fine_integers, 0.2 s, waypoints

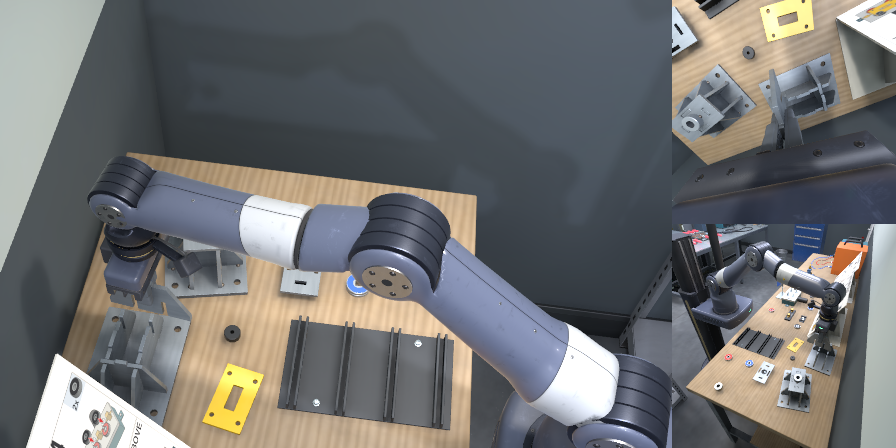R 685 -123 982, -1 1 -100, 13 99 1, 6. Base. Camera 413 516 2092, 2 -58 -81, -99 -11 6
68468,-12267,98226,-2050,-31223,-161,582,0,0,0

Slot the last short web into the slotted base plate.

70917,-12228,97133,-687,-31334,-63,0,10,-1,2
